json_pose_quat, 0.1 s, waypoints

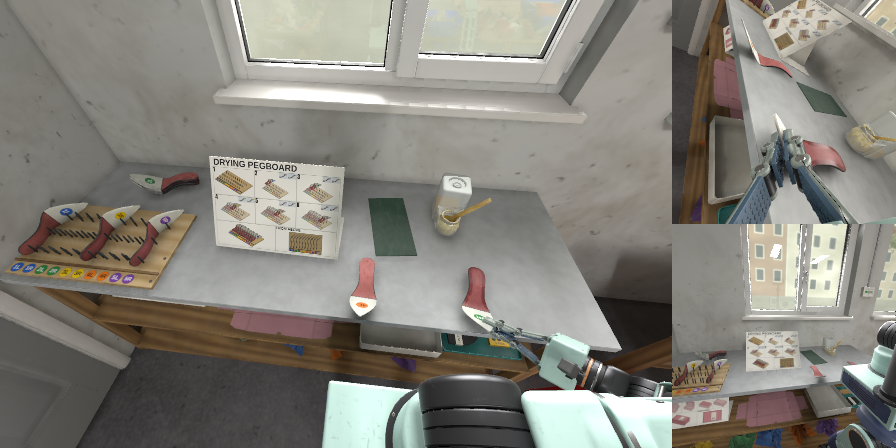R 308 -230 55, 60 71 -38, 63 -12 76, 3. Base. Head 6 49. Camera -2 142 763, 66 7 -75, 10 -99 0
{"arm": {"position": [0.308, -0.230, 0.055], "rotation": [0.028, 0.502, 0.661, 0.557], "gripper": 0.003}, "base": [0.000, 0.000, 0.000], "head": [0.101, 0.852]}

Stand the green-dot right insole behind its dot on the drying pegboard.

{"arm": {"position": [0.308, -0.229, 0.076], "rotation": [0.027, 0.502, 0.660, 0.559], "gripper": 0.000}, "base": [0.000, 0.001, 0.000], "head": [0.098, 0.850]}
